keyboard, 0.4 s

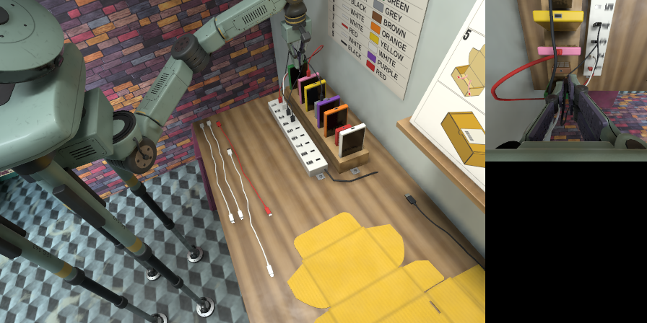R 70 605 939, -1 100 5, -96 1 -29, 7. Base. Camera 798, -16 75 64, 98 20 0

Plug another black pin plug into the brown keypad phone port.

> d10 f14 w4 x1
